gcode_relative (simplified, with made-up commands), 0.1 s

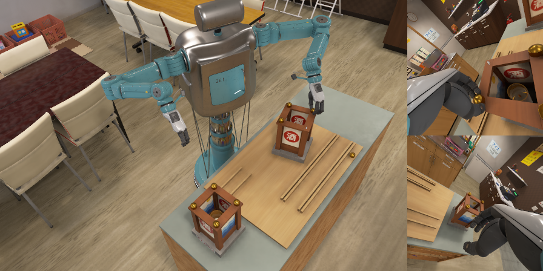R 401 -360 1155, 0 1 -100, 100 0 0, 35, tips 15 22 124, 24 72 125, 7 71 125. L 450 295 1054, -1 -1 -100, -99 14 0, 23, tips 15 -29 124, 23 -66 125, 6 -66 125. Base. Camera 1278 -567 2101, -65 22 -73, 42 90 -10

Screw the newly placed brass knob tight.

T1 G91 G1 X0.0 Y0.0 Z0.0 A0.0 B0.0 C0.0 S34.7
T2 G91 G1 X-0.5 Y0.3 Z-0.3 A0.0 B0.0 C-8.4 S2.9
T2 M100 (thumb) 0.1 -1.9 -0.8
T2 M100 (index) -0.1 1.1 -0.4
